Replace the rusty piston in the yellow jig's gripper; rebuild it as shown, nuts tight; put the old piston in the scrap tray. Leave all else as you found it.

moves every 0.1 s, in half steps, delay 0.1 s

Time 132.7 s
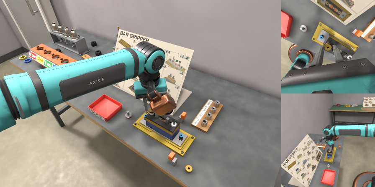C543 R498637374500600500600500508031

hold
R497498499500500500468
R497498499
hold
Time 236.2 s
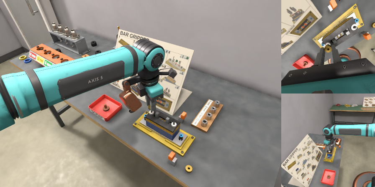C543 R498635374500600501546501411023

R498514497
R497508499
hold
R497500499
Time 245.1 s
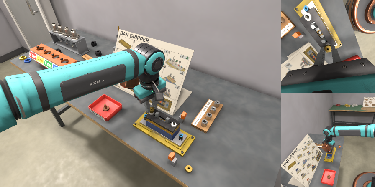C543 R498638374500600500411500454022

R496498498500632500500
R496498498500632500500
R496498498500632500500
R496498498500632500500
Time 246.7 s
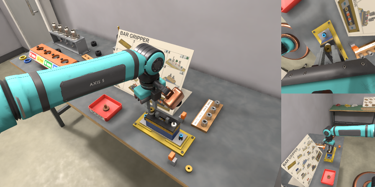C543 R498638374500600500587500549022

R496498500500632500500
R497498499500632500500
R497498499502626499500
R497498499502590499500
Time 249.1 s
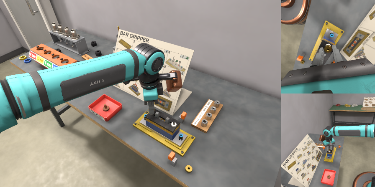C543 R498638374500600500487500599028

R496496498500366500500
R497498499500366500500
R497498499501366502500
R499498498501366502500
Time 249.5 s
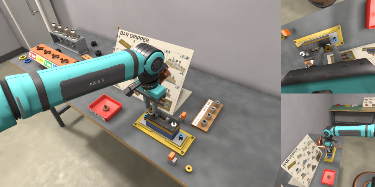C543 R498638374501600500421501561028

R499498498500366500500
R497498499500366500500
R497498499500366500500
R497496499500366500500
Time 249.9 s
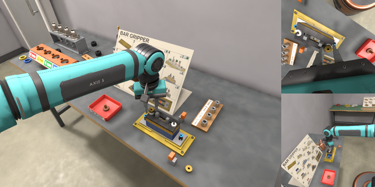C543 R498638374501600500401501487028

R499496498500366500500
R499496498500366500500
R499498498498366501500
R497498499498366501500
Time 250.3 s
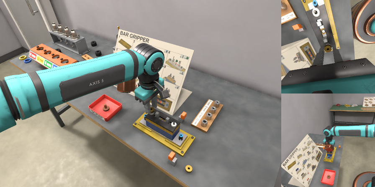C543 R498638374501600500439501421028

R497498499500372500500
R497498499500408500500
hold
hold
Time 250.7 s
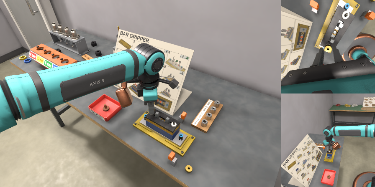C543 R498638374500600500507500400028

hold
hold
R497498499500500500472
hold
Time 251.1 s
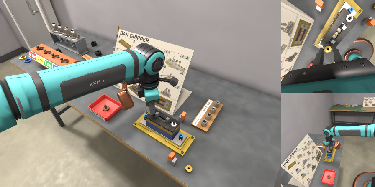C543 R498638374500600500514500401028

hold
hold
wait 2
R497498499500544500500
R497498499500588500500
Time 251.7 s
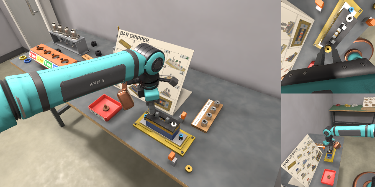C543 R498638374500600500514500401022

R497498499500622500500
R497498499500630500500
R499498498500632500500
R499498498500634500500
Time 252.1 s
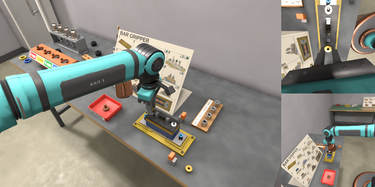C543 R498638374500600500449500414022

R499498498500634500500
R496498498500634500500
R496498498500634500500
R496498498500634500500
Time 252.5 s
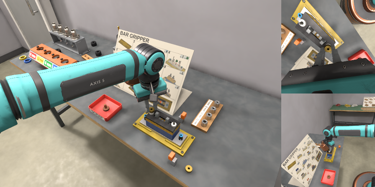C543 R498638374500600500403500475022

R496498498500634500500
R496498498500634500500
R496498498500634500500
R496498498500634500500
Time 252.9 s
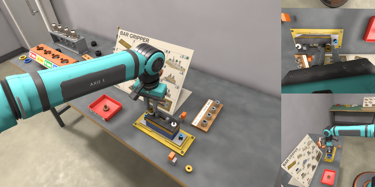C543 R498638374500600500414500551022

R496498498500634500500
R496498498500634500500
R496498498500636500500
R496498498500636500500
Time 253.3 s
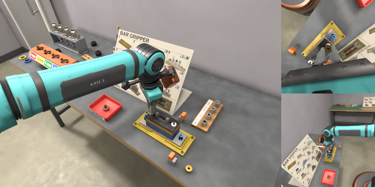C543 R498638374500600500476500597022

R496498498500634500500
R496498498500634500500
R497498499500634500500
R496498500500634500500
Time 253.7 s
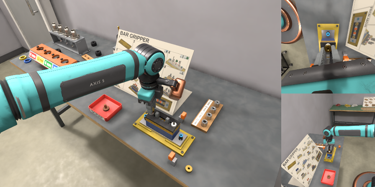C543 R498638374500600500552500586022

R496498500500634500500
R496498500500634500500
R497498499500634500500
R497498499500634500500
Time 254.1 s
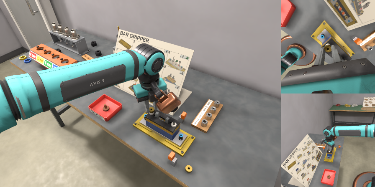C543 R498638374500600500597500524022

R497500499500634500500
R497500499500628500500
R497498499500590500500
R497498499500548500510
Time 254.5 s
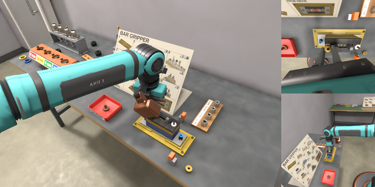C543 R498638374500600500587500450022

R497498499500516500506
hold
hold
R497498499500492500500
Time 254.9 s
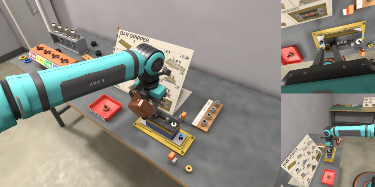C543 R498638374500600500579500439028

R497498499500456500500
R497496499500414500500
R499496498500384500500
R499496498500370500500
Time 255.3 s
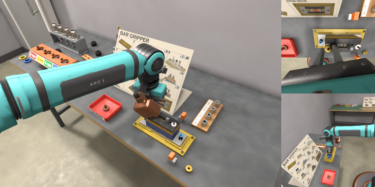C543 R498638374500600500594500465028

R499496498500368500500
R497496499500366500500
R497496499502366499500
R497498499502366499500
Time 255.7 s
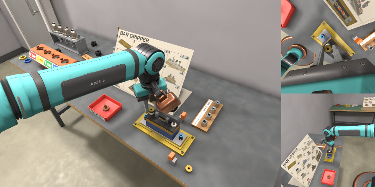C543 R498638374500600500591500541028

R497498499502366499500
R497498499500366500500
R497498499500366500500
R499498498500366500500
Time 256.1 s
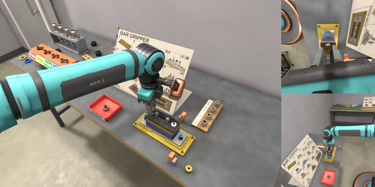C543 R498638374500600500536500593028

R498498497502366499500
R498496497502366499500
R496496498500366500500
R497496499500366500500
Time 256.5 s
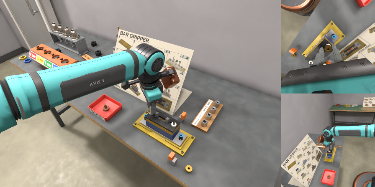C543 R498638374500600500459500591028

R498498501500366500500
R499498498500366500500
R499498498500366500500
R497498499500366500500
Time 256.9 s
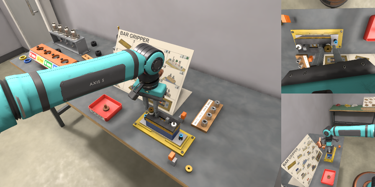C543 R498638374500600500407501536028

R497496499501366502500
R497496499501366502500
R499496498500366500500
R499498498500366500500
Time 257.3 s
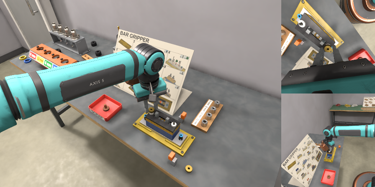C543 R498638374500600500409500459028

R497498499500366500500
R497498499500366500500
R497498499500364500500
R499498498500372500500
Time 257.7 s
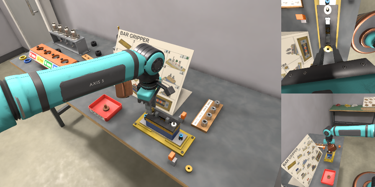C543 R498638374500600501465501406028

R499498498499410498500
R497498499499452498500
R497498499
hold
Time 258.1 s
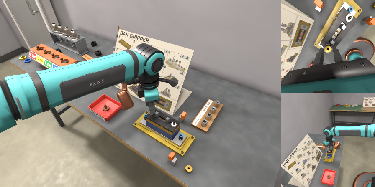C543 R498638374500600500514500401028

hold
R497498499500500500472
hold
hold
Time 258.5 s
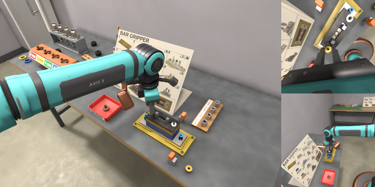C543 R498638374501600500514500401022

hold
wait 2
R497498499500544500500
R497498499500588500500
R497498499500622500500
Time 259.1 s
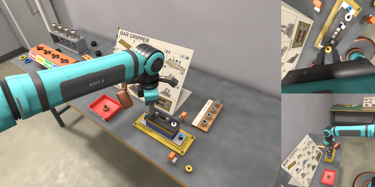C543 R498638374501600500502500400022

R497498499500630500500
R497498499500634500500
R497498499501634502500
R497498499500634500500
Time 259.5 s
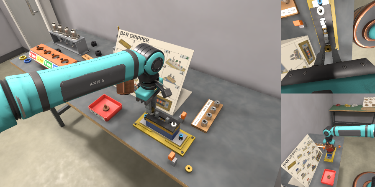C543 R498638374500600500433500426022

R497498499500634500500
R496498498500634500500
R496498498502634499500
R496498498502634499500
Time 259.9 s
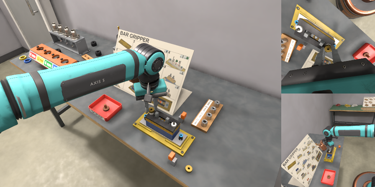C543 R498638374500600500400500495022

R496498498502634499500
R496498498500634500500
R496498498500634500500
R496498498500634500500
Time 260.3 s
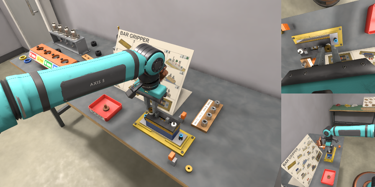C543 R498638374500600500426500567022

R496498498500634500500
R496498498500634500500
R496498498500634500500
R497498499501636502500
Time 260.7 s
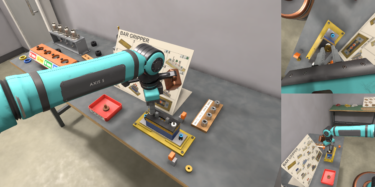C543 R498638374500600500495500600022

R497498499500636500500
R497498499500634500500
R497498499500634500500
R497498499500634500500
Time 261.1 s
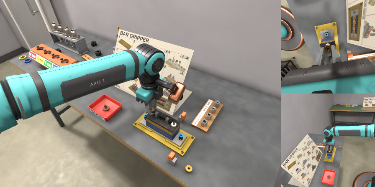C543 R498638374500600500567500574022

R497498499500634500500
R497498499500634500500
R497498499500634500500
R497498499500634500500
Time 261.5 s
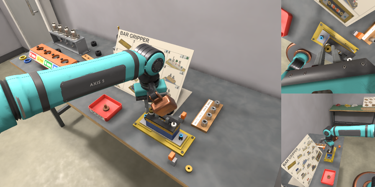C543 R498638374500600500600500504022

R497498499500628500500
R497498499500590500500
R497498499500548500510
R497498499500516500506
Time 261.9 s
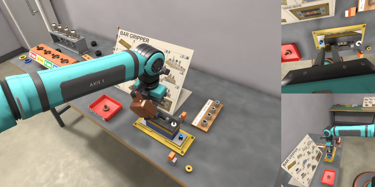C543 R498638374500600500582500442024

R499500498500498500500
R499498498500458500500
R497496499500414500500
R497496499500382500500
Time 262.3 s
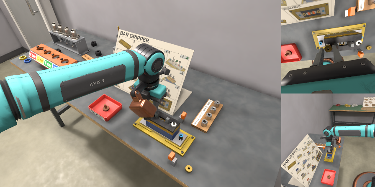C543 R498638374500600500586500449028

R497496499500368500500
R497496499500366500500
R499496498500366500500
R499496498500366500500
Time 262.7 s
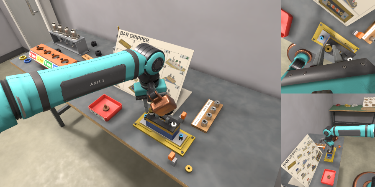C543 R498638374500600500598500522028

R497498499502366499500
R497498499502366499500
R496498498502366499500
R499498498500366500500
